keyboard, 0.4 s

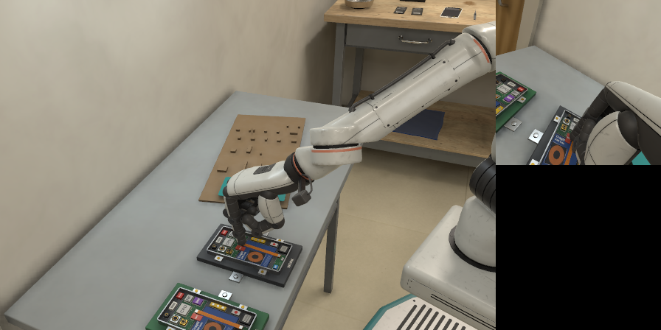R -45 661 688, -18 98 -7, -90 -13 42, 0, tips 30 63 114, 24 70 177, 9 62 105, -14 57 94, -32 55 85. Base. Camera 706, -3 57 82, 100 5 0

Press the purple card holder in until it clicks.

> a1 f3 w27 index 0 -1 -1
